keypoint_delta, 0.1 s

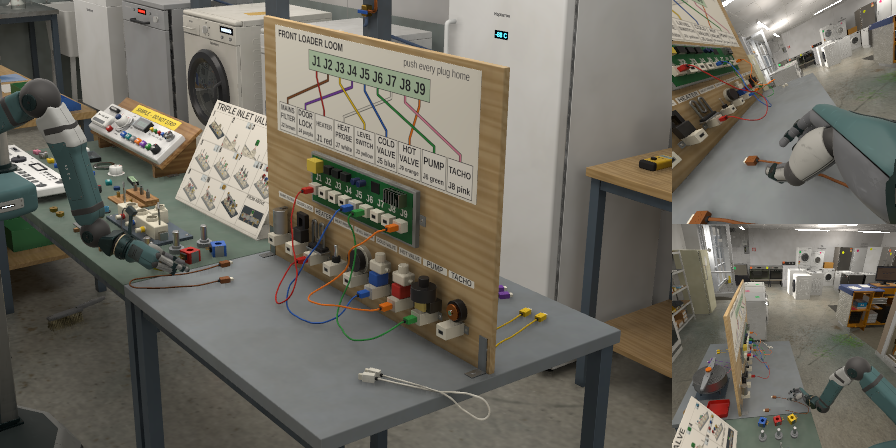R -391 941 2380, 84 44 31, 35 -2 -94, 19, tips 15 23 124, 15 70 125, 6 43 74. Base. Camera 995, 0 33 94, 100 1 0

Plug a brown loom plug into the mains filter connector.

R506502500500499501500499501t500499500i500499500m500500500 B500500500
